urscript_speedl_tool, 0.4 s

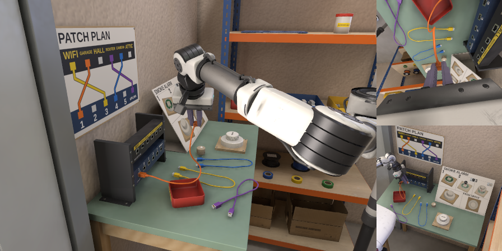R 24 277 740, 9 89 45, -98 0 18, 12. Camera 1407, 0 37 93, 100 0 0

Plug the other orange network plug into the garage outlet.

speedl(in_tool([0.045, 0.071, -0.001, -0.51, 0.00, -0.96]), a=5)
rq_move(254)
